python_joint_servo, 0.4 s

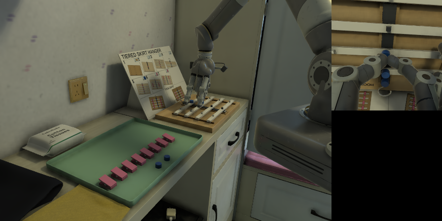R joints 17 39 13 93 -27 58 -133, 649 -76 78, 0 -1 -100, -48 88 -1, 0, tips 0 -10 176, 30 95 176, 0 9 178, -30 103 174. Torso joints 756. Base. Camera -228 649 418, 80 -49 -34, -51 -86 2
arm.servo_j([0.297, 0.677, 0.235, 1.619, -0.471, 1.012, -2.328])
arm.gripper.move(0.000)
arm.move_thumb(0.000, -0.010, 0.176)
arm.move_index(0.030, 0.095, 0.176)
arm.move_middle(0.000, 0.009, 0.178)
arm.move_ring(-0.030, 0.103, 0.174)
torso.move(0.756)
base.move(0.000, 0.000, 0.000)

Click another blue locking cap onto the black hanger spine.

arm.servo_j([0.303, 0.682, 0.239, 1.617, -0.460, 1.014, -2.329])
arm.move_thumb(0.000, -0.003, 0.173)
arm.move_index(0.030, 0.094, 0.176)
arm.move_middle(0.000, -0.003, 0.173)
arm.move_ring(-0.030, 0.108, 0.170)
